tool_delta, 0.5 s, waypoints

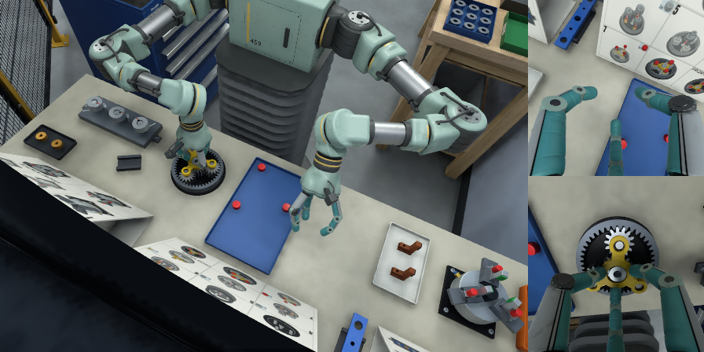R -137 821 562, 0 100 0, -44 0 90, 36, tips 0 -25 146, 26 15 147, -20 11 147. L 160 737 325, -14 82 -56, -84 -40 -36, 62, tips 0 39 146, 33 -20 147, -33 -20 146. Base. Camera 896, 6 85 52, 100 -7 0

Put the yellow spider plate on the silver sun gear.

R500502503500500500485t500508497i486492495m514493494 L500500500500500500501t500500500i500500500m500500500 B500500500
